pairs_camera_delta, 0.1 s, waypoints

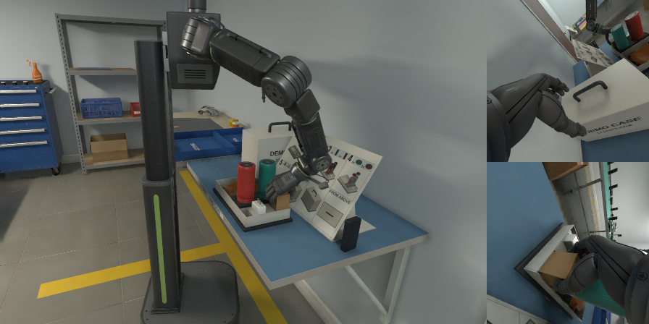R 123 125 1012, -11 62 78, -92 23 -32, 46, tips 13 8 104, 17 66 105, 3 66 105, -11 65 102, -24 63 92. L 131 -307 1474, 9 98 20, -61 -11 79, 72, tips 13 3 104, 18 -81 105, 3 -81 105, -10 -82 102, -23 -82 89. Base. Camera 1357, 3 -93 -36

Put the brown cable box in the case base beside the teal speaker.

R: position x=+0 y=+0 z=+0 grip=-8 thumb thumb_x=+0 thumb_y=+3 thumb_z=+0 index index_x=+0 index_y=-2 index_z=+0 middle middle_x=+0 middle_y=-1 middle_z=+0 ring ring_x=+0 ring_y=+0 ring_z=+0 | L: position x=+0 y=+0 z=-1 rotation rx=-0.1 ry=+0.1 rz=+0.3 grip=+1 thumb thumb_x=+0 thumb_y=+0 thumb_z=+0 index index_x=+0 index_y=+0 index_z=+0 middle middle_x=+0 middle_y=+0 middle_z=+0 ring ring_x=+0 ring_y=+0 ring_z=+0 little little_x=+0 little_y=+1 little_z=+0
